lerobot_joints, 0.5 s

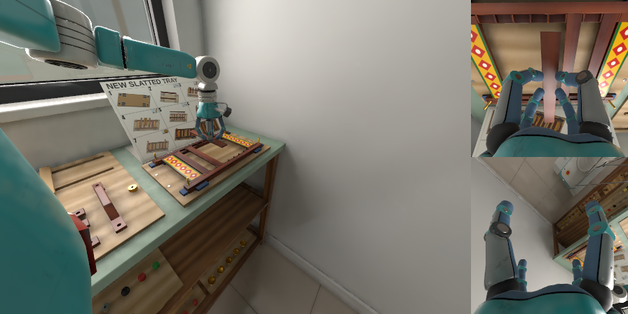R joints 92 30 -51 85 94 -113 -14, 445 -61 394, 0 0 -100, 0 100 0, 126, tips 0 -73 123, 72 0 123, 0 72 123, -72 0 123. L joints 44 67 -51 80 -101 79 -116, 473 475 92, -1 0 -100, -71 -70 0, 29, tips 0 21 122, 21 0 122, 0 -21 123, -22 0 123. Torso joints 535. Base. Head 42 32. Camera 144 60 331, 63 57 -53, 67 -74 0
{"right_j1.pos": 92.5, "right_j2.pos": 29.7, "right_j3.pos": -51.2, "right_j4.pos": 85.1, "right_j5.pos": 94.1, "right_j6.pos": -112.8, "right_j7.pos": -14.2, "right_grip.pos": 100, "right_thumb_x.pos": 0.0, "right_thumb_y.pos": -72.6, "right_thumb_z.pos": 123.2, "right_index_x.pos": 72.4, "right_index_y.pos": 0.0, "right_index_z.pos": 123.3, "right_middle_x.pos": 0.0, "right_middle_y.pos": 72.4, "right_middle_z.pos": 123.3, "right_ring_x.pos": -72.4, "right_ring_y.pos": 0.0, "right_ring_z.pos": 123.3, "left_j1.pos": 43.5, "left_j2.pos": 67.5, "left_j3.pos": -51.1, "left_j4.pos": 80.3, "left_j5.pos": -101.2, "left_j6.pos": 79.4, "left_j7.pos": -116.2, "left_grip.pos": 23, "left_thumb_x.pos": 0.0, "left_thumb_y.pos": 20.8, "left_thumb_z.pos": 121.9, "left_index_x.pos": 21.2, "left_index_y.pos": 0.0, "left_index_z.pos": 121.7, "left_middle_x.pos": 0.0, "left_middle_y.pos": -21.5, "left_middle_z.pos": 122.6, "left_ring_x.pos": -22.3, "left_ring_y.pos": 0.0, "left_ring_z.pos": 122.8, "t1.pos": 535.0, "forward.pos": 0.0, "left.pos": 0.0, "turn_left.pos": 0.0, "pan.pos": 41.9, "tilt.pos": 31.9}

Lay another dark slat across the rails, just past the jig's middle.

{"right_j1.pos": 92.5, "right_j2.pos": 29.8, "right_j3.pos": -51.1, "right_j4.pos": 85.1, "right_j5.pos": 94.1, "right_j6.pos": -112.8, "right_j7.pos": -14.2, "right_grip.pos": 100, "right_thumb_x.pos": 0.0, "right_thumb_y.pos": -72.5, "right_thumb_z.pos": 123.2, "right_index_x.pos": 72.3, "right_index_y.pos": 0.0, "right_index_z.pos": 123.3, "right_middle_x.pos": 0.0, "right_middle_y.pos": 72.3, "right_middle_z.pos": 123.3, "right_ring_x.pos": -72.3, "right_ring_y.pos": 0.0, "right_ring_z.pos": 123.3, "left_j1.pos": 47.5, "left_j2.pos": 62.2, "left_j3.pos": -52.3, "left_j4.pos": 73.4, "left_j5.pos": -102.4, "left_j6.pos": 80.6, "left_j7.pos": -117.3, "left_grip.pos": 11, "left_thumb_x.pos": 0.0, "left_thumb_y.pos": 14.4, "left_thumb_z.pos": 119.4, "left_index_x.pos": 10.7, "left_index_y.pos": 0.0, "left_index_z.pos": 117.2, "left_middle_x.pos": 0.0, "left_middle_y.pos": -7.5, "left_middle_z.pos": 116.5, "left_ring_x.pos": -8.9, "left_ring_y.pos": 0.0, "left_ring_z.pos": 117.2, "t1.pos": 535.0, "forward.pos": -0.4, "left.pos": 0.0, "turn_left.pos": 0.0, "pan.pos": 41.8, "tilt.pos": 31.9}
